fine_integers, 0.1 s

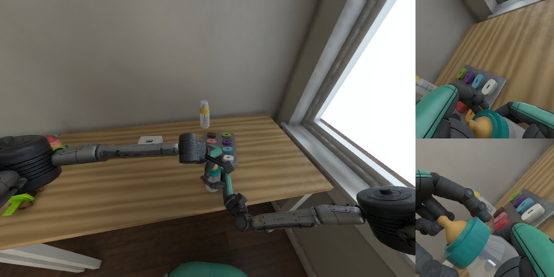R 448 38 76, 40 91 -8, 92 -40 1, 24, tips 15 23 123, 21 67 124, 4 58 124, -13 64 121, -28 79 109. L 437 9 129, 0 0 -100, -89 46 0, 69, tips 15 -5 124, 24 -88 125, 6 -89 125, -10 -40 66, -22 -39 59. Base. Head 4 38. Camera 119 7 574, 74 5 -67, 7 -100 0
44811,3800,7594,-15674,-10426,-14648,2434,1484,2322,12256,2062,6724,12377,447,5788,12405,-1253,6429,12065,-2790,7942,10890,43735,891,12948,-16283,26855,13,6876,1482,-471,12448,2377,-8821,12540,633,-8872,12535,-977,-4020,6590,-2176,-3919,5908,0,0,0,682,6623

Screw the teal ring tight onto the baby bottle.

44825,3744,7587,-15674,-10419,-14646,896,1683,5010,11551,2028,5444,12096,447,5088,12205,-1203,5863,11900,-2813,7898,10906,43866,901,13014,-21954,22356,-44,6878,1443,-404,12449,2375,-8818,12539,636,-8853,12534,-981,-4017,6599,-2109,-3899,5829,4,0,-3,679,6624
